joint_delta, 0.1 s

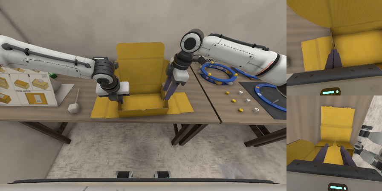R joints 87 35 -82 94 92 -89 149, 491 -122 866, 2 15 -99, -100 0 -2, 53. L joints 111 30 -120 114 80 -64 88, 473 127 819, 30 2 -95, 7 -100 0, 2. Torso joints 274. Base. Head 0 49. Camera 146 0 1241, 66 0 -75, 0 -100 0

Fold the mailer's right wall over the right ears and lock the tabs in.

R510515515502521479462460 L496500497497495503500498 T499 B500500500
